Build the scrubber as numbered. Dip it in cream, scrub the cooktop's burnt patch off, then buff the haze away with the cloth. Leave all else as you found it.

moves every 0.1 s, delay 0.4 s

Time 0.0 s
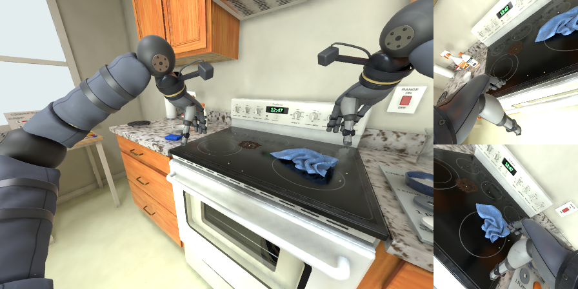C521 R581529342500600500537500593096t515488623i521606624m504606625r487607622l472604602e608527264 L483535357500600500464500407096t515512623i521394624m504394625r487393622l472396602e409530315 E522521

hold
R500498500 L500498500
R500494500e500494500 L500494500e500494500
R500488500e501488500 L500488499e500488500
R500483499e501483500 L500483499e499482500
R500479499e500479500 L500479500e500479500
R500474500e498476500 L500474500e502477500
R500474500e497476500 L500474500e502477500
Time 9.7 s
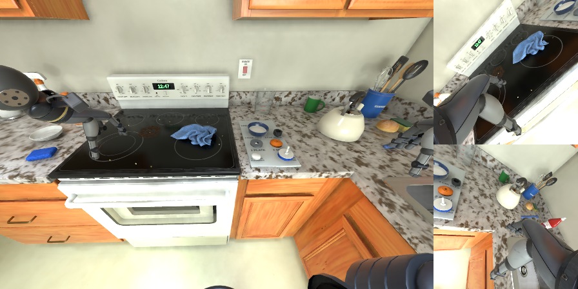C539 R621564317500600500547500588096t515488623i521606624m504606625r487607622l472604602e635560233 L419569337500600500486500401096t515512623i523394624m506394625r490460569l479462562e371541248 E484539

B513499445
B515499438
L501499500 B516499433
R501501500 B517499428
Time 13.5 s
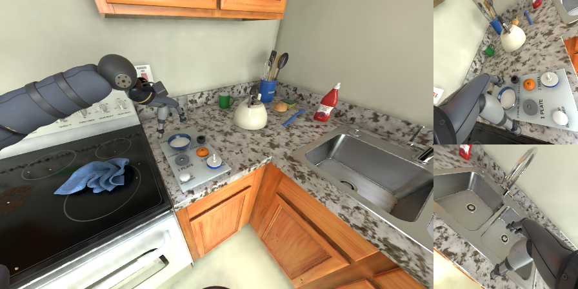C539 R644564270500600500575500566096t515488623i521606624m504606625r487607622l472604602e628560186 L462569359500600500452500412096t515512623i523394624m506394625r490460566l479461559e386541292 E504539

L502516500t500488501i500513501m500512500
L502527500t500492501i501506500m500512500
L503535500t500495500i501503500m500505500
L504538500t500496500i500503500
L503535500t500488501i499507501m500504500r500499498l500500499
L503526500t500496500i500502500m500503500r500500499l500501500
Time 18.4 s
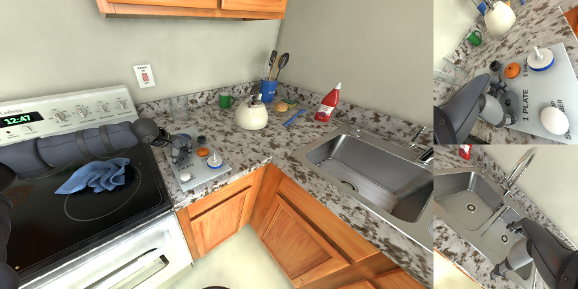C539 R644564269500600500575500566096t515488623i521606624m504606625r487607622l472604602e628560186 L465606359500600500452500412052t515489625i524422625m506422625r490460564l479461558e385555293 E504539

L555491495500513500500
L557498494500512500500r500499498l500499498
L549502494500510500500
L538503495500509500500
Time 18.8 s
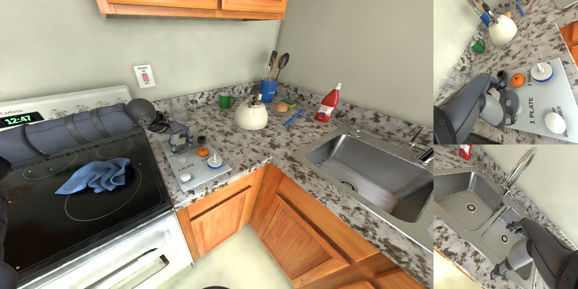C539 R645564269500600500575500566096t515488623i521606624m504606625r487607622l472604602e628560186 L469592359500600500447500415052t515489624i524422625m507422625r490460560l479460555e388549296 E504539

L523506497r500499498l500499499e515500509
L510509499500502499500
L503507500
L500504500r499498499l500499499
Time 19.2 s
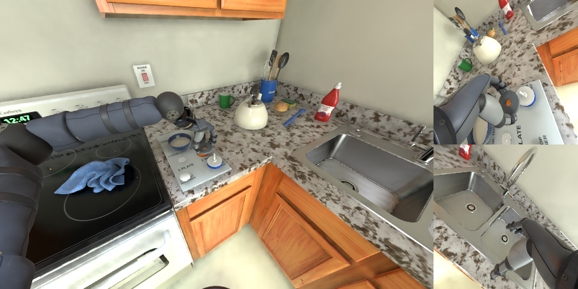C539 R644564269500600500575500566096t515488623i521606624m504606625r487607622l472604602e628560186 L492590356499600500433500426052t515489624i524422625m507422625r490459558l479460553e402547306 E504539

hold
hold
hold
hold
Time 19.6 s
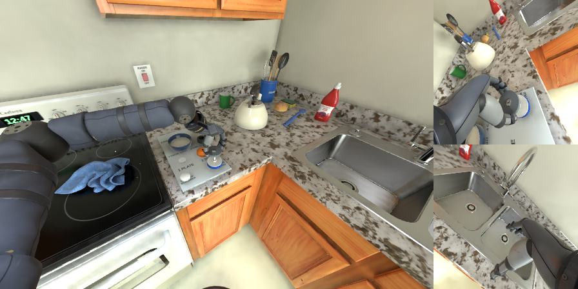C539 R644564269500600500575500566096t515488623i521606624m504606625r487607622l472604602e628560186 L499593355500600500429500429052t515489624i524422625m507422625r490459556l478459552e406548309 E504539

hold
L501504499500501500500
L502509499500502500500
L501517499
L500522500
L500519500
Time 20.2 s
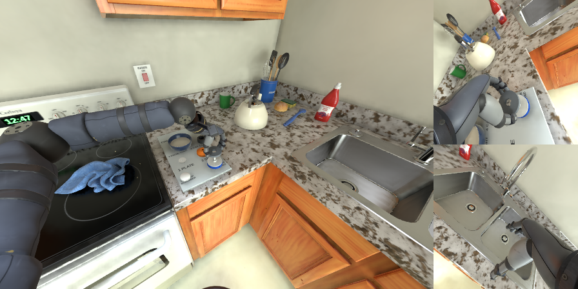C539 R644564269500600500575500566096t515488623i521606624m504606625r487607622l472604602e628560186 L499593355500600500429500429052t515489624i524422625m507422625r490457556l478458551e406549309 E504539

L500513499
L500510499
L500509500
hold
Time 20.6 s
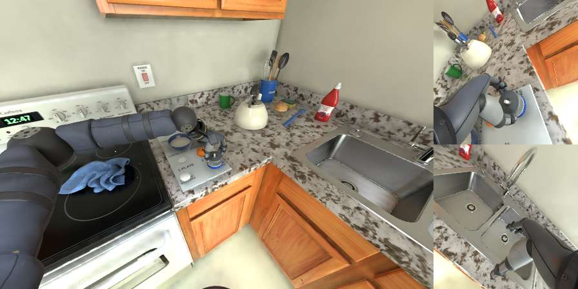C539 R644564269500600500575500566096t515488623i521606624m504606625r487607622l472604602e628560186 L499601355500600500428500430052t515489624i524422625m507422625r490457556l478458551e406552309 E504539

hold
Lt501482498i499509499m500509498
L499501500t500494500i500503500m500503500
Lt500501500i500499500m500499500
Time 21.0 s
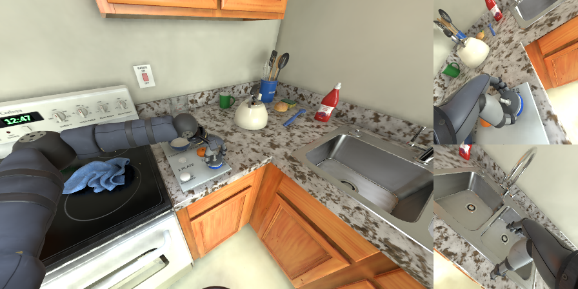C539 R644564269500600500575500566096t515488623i521606624m504606625r487607622l472604602e628560186 L499605355500600500428500430052t515489624i524423625m507422625r490457556l478458551e406555310 E504539

L500499500t500502500i500498500m500498500
L500491500t500503500i500497500m500497500
L500481500t500504500i500496500m500496500e501488500
L499470500t500506500i500491500m500491500r500502504l501502503e500482499
L497464503t500501500i500494500m500494500r500501504l501503504
L487472516500504500500t500501500i499494500m500494500r500502507l500501503
L476485530500507500500r500500504l500501502
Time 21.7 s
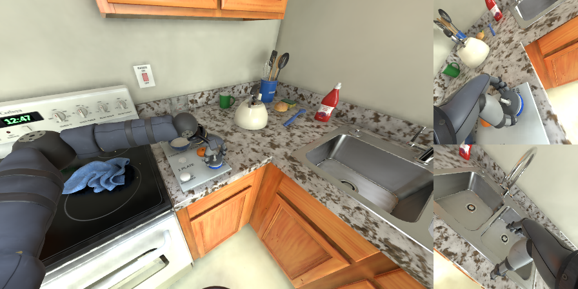C539 R644564269500600500575500566096t515488623i521606624m504606625r487607622l472604602e628560186 L499603355500600500428500430057t515492624i524420625m507420625r490457556l478458551e406554309 E504539

L470494537500508500500r500500504l500500502
L472499535500508500500r500500502
L482506523500506500500r500500502l501500502
L492510510r500500502
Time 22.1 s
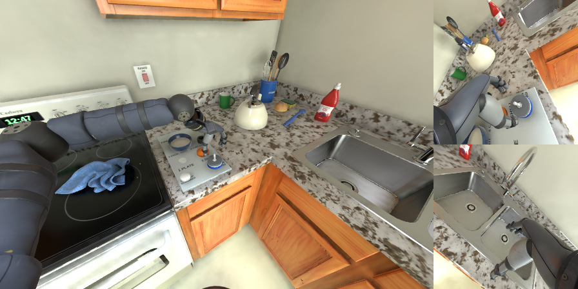C539 R644564270500600500575500566096t515488623i521606624m504606625r487607622l472604602e628560186 L497591358500600500427500432069t515496624i524412625m507412625r490459560l478460554e406548309 E504539

L497508503l500500502
L498504501r500501501l500500502
hold
hold
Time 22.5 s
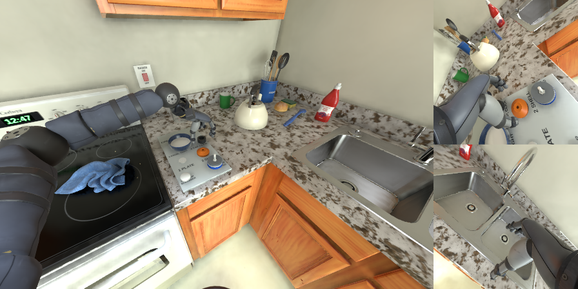C539 R645564269500600500575500566096t515488623i521606624m504606625r487607622l472604602e628560185 L486590371500600499420500440071t515496624i523410625m507410625r490459564l478460557e405551308 E504539

hold
L500506500
L499514500
L498522499e498506499
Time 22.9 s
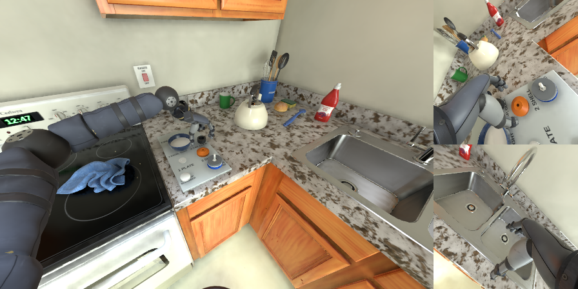C539 R644564269500600500575500566096t515488623i521606624m504606625r487607622l472604602e628560186 L485593372500600500420500441071t515496624i523410625m507410625r490460566l478461559e405553308 E504539

L498526499
L499524500
L500520500
L500514500
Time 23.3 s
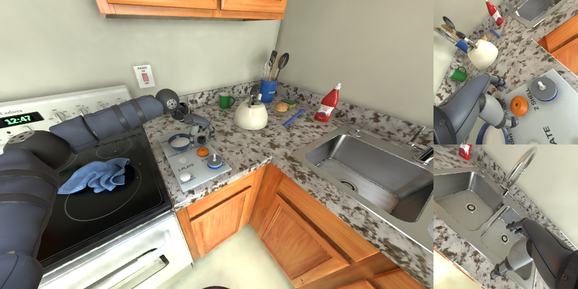C539 R644564269500600500575500566096t515488623i521606624m504606625r487607622l472604602e628560186 L485595372500600500420500441071t515496624i523410625m507410625r490460566l478460559e404554308 E504539

L500509499t500496500i500504500m500504500
L500505500t500495500i500505500m500505500
L500502500i500505500m500505500
Lt500496500i500505500m500505500
